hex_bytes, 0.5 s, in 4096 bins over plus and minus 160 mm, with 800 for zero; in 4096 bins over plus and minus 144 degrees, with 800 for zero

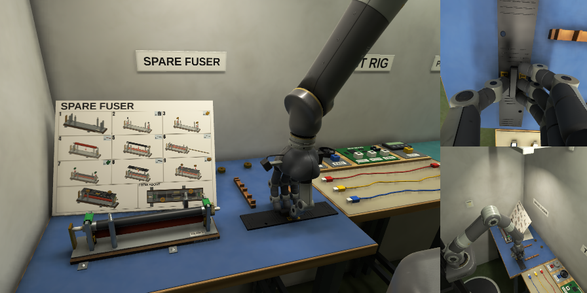R 201 411 571, 0 100 0, -29 0 96, 11, tips 0 -19 176, 30 16 178, 0 16 179, -30 16 179. Camera 440, 1 39 92, 100 -3 0

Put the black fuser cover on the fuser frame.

80D800702800800800FFF80084F7D48007E57ED8007E77F08007E67EC
